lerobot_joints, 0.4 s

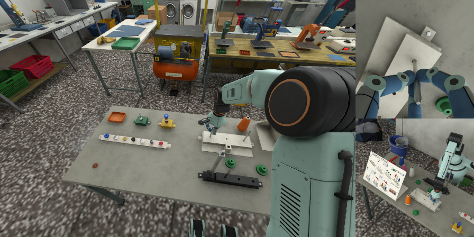R joints -11 29 95 -3 46 12, 500 96 889, 1 0 -100, 100 1 1, 2, tips 0 -7 145, 9 6 146, -7 4 146. Torso joints 239. Base. Camera 51 222 1483, 65 10 -76, 15 -99 0
{"j1.pos": -10.6, "j2.pos": 29.1, "j3.pos": 95.3, "j4.pos": -2.6, "j5.pos": 45.5, "j6.pos": 12.0, "grip.pos": 1, "thumb_x.pos": 0.0, "thumb_y.pos": -7.2, "thumb_z.pos": 145.0, "index_x.pos": 9.2, "index_y.pos": 5.6, "index_z.pos": 145.6, "middle_x.pos": -7.4, "middle_y.pos": 3.9, "middle_z.pos": 145.6, "t1.pos": 238.5, "forward.pos": 0.0, "left.pos": 0.0, "turn_left.pos": 0.0}

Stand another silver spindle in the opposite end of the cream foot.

{"j1.pos": -10.7, "j2.pos": 29.2, "j3.pos": 95.4, "j4.pos": -2.7, "j5.pos": 45.4, "j6.pos": 12.0, "grip.pos": 6, "thumb_x.pos": 0.0, "thumb_y.pos": -10.6, "thumb_z.pos": 145.3, "index_x.pos": 13.0, "index_y.pos": 7.9, "index_z.pos": 146.2, "middle_x.pos": -11.2, "middle_y.pos": 5.5, "middle_z.pos": 146.3, "t1.pos": 238.5, "forward.pos": -0.1, "left.pos": -0.2, "turn_left.pos": 0.0}
